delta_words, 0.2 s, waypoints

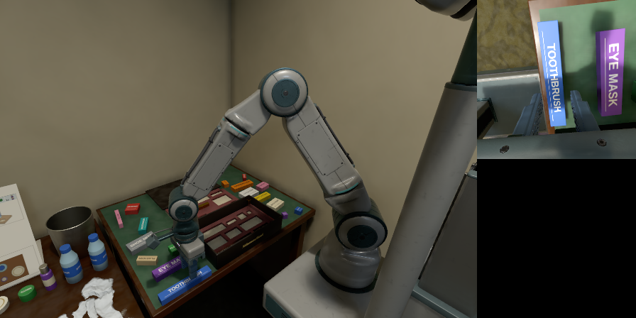R -132 578 513, -1 100 0, -63 -1 77, 35. Base. Camera 638, 1 41 91, 100 -2 0

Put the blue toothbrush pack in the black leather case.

R right 3 down 8 near 1 tipaway 0 B500500500
